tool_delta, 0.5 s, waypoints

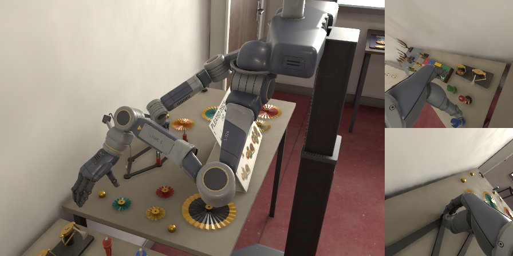R -155 915 1470, -1 100 0, 0 0 100, 10, tips 16 33 124, 24 57 125, 6 58 125, -10 43 56, -22 42 51. L -272 715 866, 0 100 0, 83 0 56, 96, tips 15 12 123, 21 -106 124, 4 -106 125, -13 -107 122, -28 -104 102. Base. Camera 1735, 0 50 86, 100 0 0

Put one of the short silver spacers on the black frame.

R500500501500500500520t499490500i500511500m500512500r500498503l500498503 L500500500 B500500500
